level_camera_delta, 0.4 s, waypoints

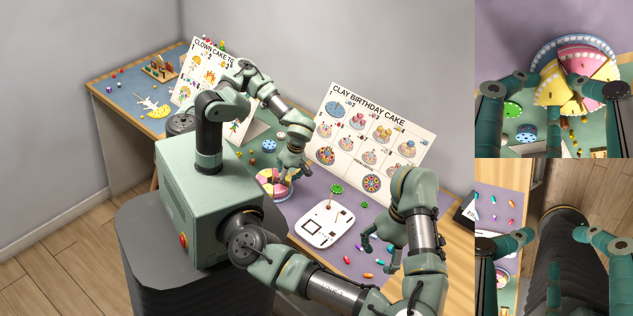R 386 907 648, 0 100 0, -87 0 -49, 53, tips 0 -35 147, 30 17 147, -30 18 146. L 222 1171 1162, -9 99 8, -49 3 -87, 37, tips 0 25 147, 23 -13 146, -24 -14 146. Base. Camera 2018, 3 68 73, 100 -4 0

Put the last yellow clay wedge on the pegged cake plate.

R500500500500500500499t500500500i500500500m500500500 L500508500500500500485t500490496i486508494m512507495 B500499500
